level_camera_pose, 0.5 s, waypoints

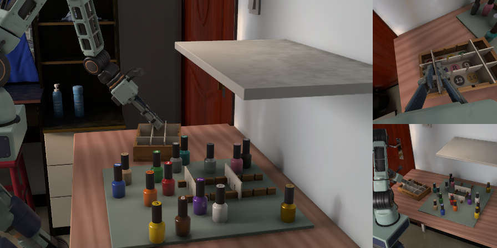R -98 464 1497, 67 74 2, 3 0 -100, 13. Base. Camera 536, 0 30 95, 100 0 0
R475616624567574502503500400013 B500500500

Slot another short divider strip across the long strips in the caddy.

R477609622567574500500500400021
